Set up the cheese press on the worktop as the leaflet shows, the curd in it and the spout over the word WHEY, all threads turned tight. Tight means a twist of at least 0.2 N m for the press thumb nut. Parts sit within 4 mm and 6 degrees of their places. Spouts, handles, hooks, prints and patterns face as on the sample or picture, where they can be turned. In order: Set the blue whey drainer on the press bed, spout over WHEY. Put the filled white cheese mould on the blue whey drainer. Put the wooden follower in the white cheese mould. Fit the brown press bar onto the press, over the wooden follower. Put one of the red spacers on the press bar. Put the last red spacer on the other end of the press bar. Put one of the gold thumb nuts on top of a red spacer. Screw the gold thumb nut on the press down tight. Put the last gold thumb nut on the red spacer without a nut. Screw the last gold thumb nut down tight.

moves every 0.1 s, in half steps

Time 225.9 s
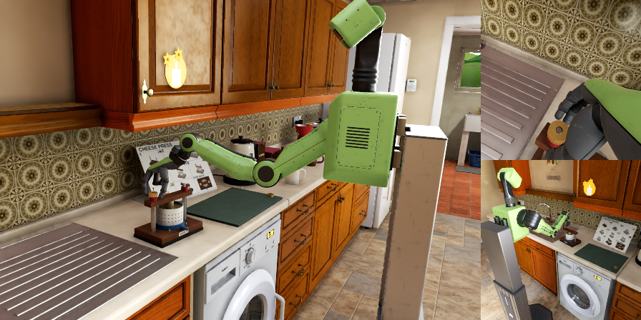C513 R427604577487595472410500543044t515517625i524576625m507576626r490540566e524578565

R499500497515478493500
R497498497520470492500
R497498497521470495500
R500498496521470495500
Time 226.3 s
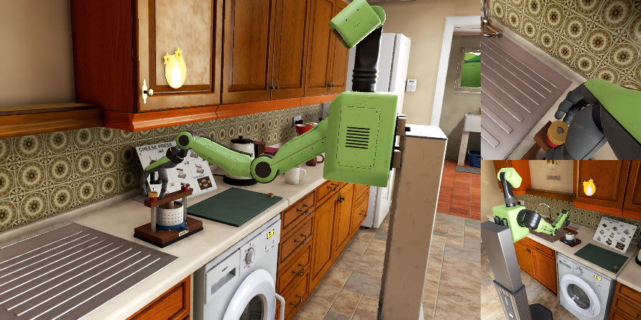C513 R426604577496598483403500526044t515517625i524576625m507576626r490540566e522575565

R500498496520470497500
R500498496520470497500
R500500496520470499500
R500498496521470501500
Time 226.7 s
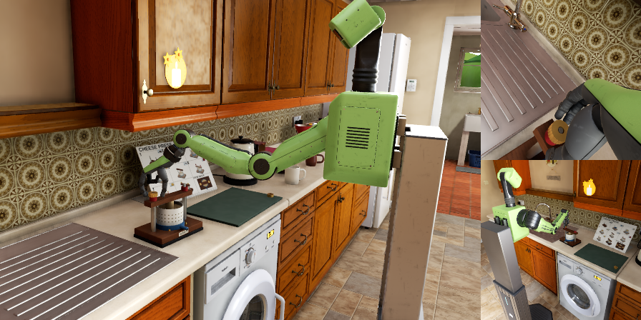C513 R426604577500600498400500504044t515517625i524576625m507576626r490540566e520572565

R500500496521470501500
R501500496521470501500
R501500496520470503500
R501502496520472503500
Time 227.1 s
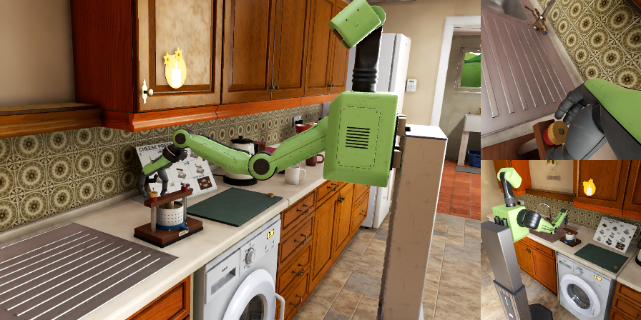C513 R426604577498599513402500482044t515517625i524576625m507576626r490540566e520573563

R501500496521472506500
R503500497521472508500
R503502497521474508500
R503502499513484505500
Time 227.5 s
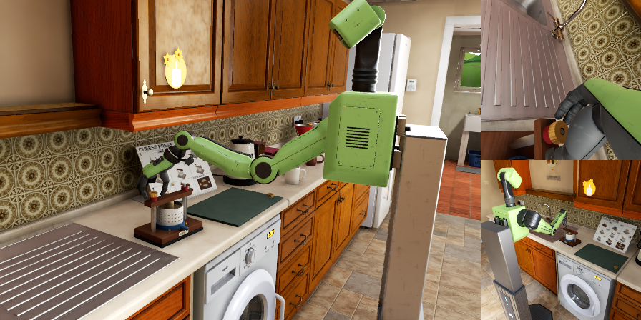C513 R427604577489596527407500463044t515517625i524576625m507576626r490540566e522575561

R501500498
hold
R500500500500500500500t500505500i500496500m500495500
R500500500t500506500i500495500m500494500
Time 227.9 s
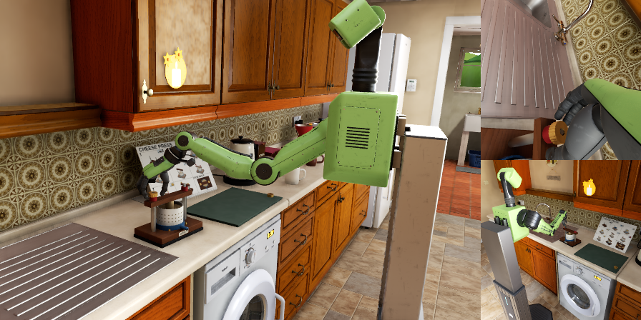C513 R427604577488595528408500460039t515520625i524574625m507573626r490540566e522576561

Ri500495500m500494500
Rt500505500i500495500m500494500
Rt500505500i500495500m500494500
Rt500505500i500495500m500499499
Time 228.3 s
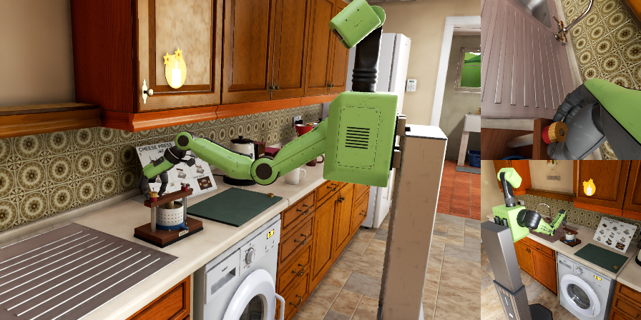C513 R426604576488595528408500460029t515525625i524569625m507569626r490540566e522576561

Rt500505500i499500500
Rt501507498i499497499m499495498
Rt502518494i499491497m499488496r500500498
Rt502523492i499486496m499484495r500500497
R500500500498502499500r500500497
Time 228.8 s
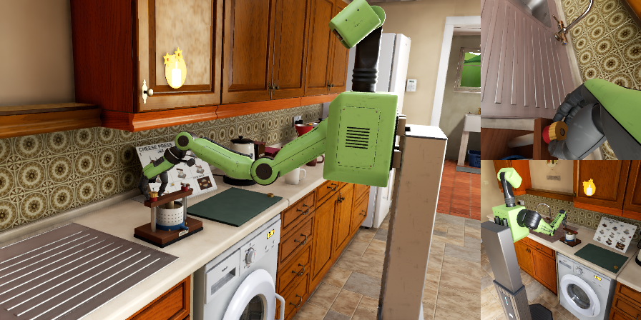C513 R426604576488595528408500460024t515528624i524567625m506568625r490540564e522576561

R499498502491512497500t502523492i498488497m500486495r500500497
R499498502483522494500r500500497
R499498504479526492500t502526491i498487497m500486495
R499498504479528492500t504526490i498487496m499485494r500501497
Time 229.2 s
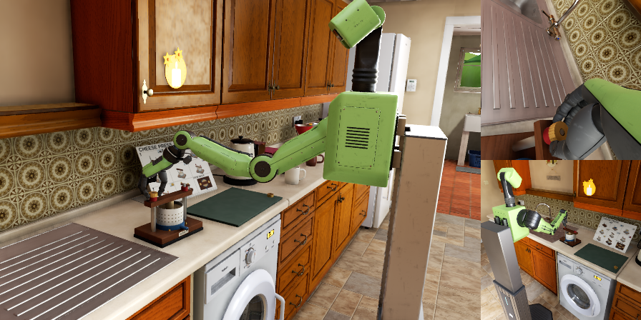C513 R426604576494598520404500472023t513528624i524566625m506567625r490540560e521574562

R500498504479530494500t505530488i498486495m499484493
R500498506480530497500t507532487i497486495m499482493r500501497
R500498506480530497500t509532487r500501498
R502498507479530499500
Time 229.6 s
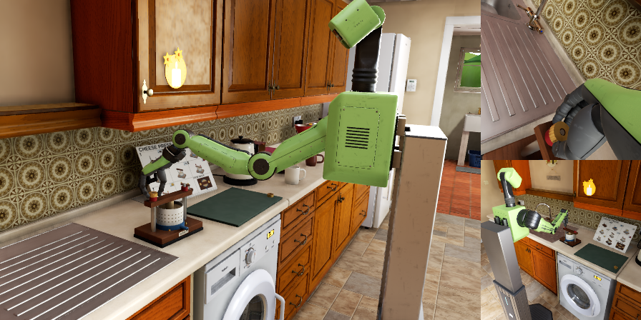C513 R426604576500600505400500493022t509529624i524565625m506567625r490542557e520572564

R502498507479532499500
R502498507478532501500t512531487i497486495r500501499
R502498507480532503500
R504500508480532503500t514531487
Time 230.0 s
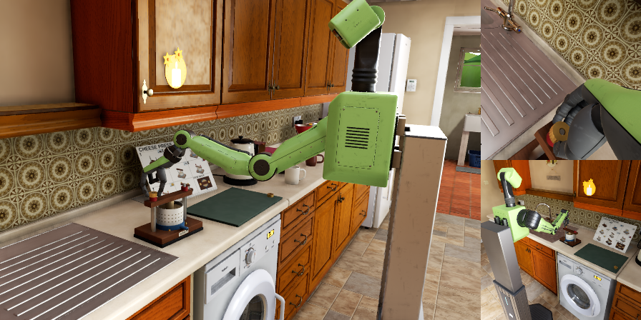C513 R426604576498600490401500515022t508530623i524565625m506568625r490543556e521574565

R504500508480532503500
R504500508479532505500
R504500508478530507500t516531487i497485495
R504500508481528506500
